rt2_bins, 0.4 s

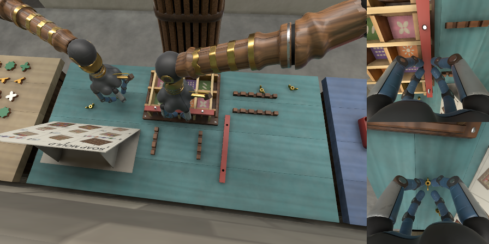R 445 -273 868, 0 0 -100, 76 -65 0, 31, tips 0 -25 179, 25 -1 178, 0 26 179, -25 0 179. L 515 22 912, 1 0 -100, 74 67 0, 26, tips 0 23 177, 22 -6 177, 4 -22 177, -22 4 177. Base. Camera 804 115 1604, -32 -9 -94, -11 99 -6

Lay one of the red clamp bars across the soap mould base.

0 128 128 128 128 128 128 214 128 128 128 128 128 128 128 128 128 128 128 128 128 128 128 128 128 130 213 128 132 129 132 127 128 129 124 129 124 129 128 128 128 128
